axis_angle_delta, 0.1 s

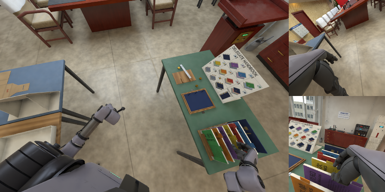R 423 -513 183, 46 17 -87, 63 -75 19, 17, tips 15 30 124, 22 63 125, 5 63 125, -12 64 122, -32 64 109. L 290 339 75, 6 -2 -100, -31 -95 -1, 96, tips 15 12 123, 26 -105 124, 5 -106 125, -16 -106 122, -40 -102 103. Base. Camera 212 25 878, 35 17 -92, 43 -90 0

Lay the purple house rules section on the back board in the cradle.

right position: 0.0 0.0 -0.4; gripper: 1.8; thumb: 0.0 0.0 0.0; index: 0.0 0.0 0.0; middle: 0.0 0.1 0.0; ring: 0.0 0.0 0.0; little: 0.0 0.1 0.0
base: 0.0 0.0 0.0
